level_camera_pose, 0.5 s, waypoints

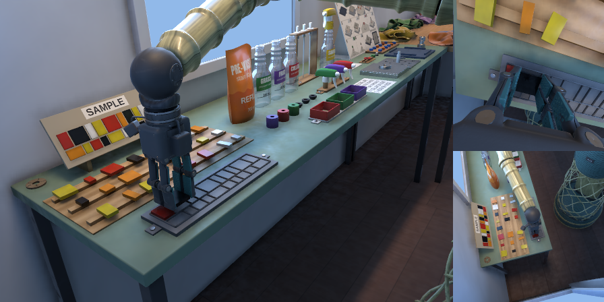R -127 373 622, 0 100 0, 64 0 77, 40. Camera 414, -3 43 90, 100 7 0
R468593406500600500564500577040

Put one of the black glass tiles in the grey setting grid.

R468594406500600500564500577036
